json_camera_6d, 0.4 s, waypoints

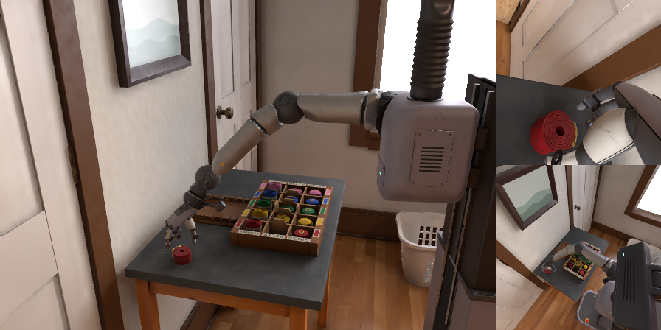R -186 221 1180, 2 93 36, -88 19 -44, 43, tips 12 1 104, 12 77 105, 5 37 62, -8 34 56. Base. Camera 679, -2 -93 -36
{"arm": {"position": [-0.186, 0.221, 1.180], "rotation": [0.477, 0.308, -0.823, -0.879, 0.189, -0.438], "gripper": 0.043, "thumb": [0.012, 0.001, 0.104], "index": [0.012, 0.077, 0.105], "middle": [0.005, 0.037, 0.062], "ring": [-0.008, 0.034, 0.056]}, "base": [0.000, 0.000, 0.000]}

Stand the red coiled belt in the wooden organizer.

{"arm": {"position": [-0.185, 0.244, 1.189], "rotation": [0.477, 0.310, -0.823, -0.879, 0.187, -0.439], "gripper": 0.043, "thumb": [0.013, 0.001, 0.104], "index": [0.012, 0.077, 0.105], "middle": [0.005, 0.037, 0.062], "ring": [-0.008, 0.034, 0.056]}, "base": [0.000, 0.000, 0.000]}
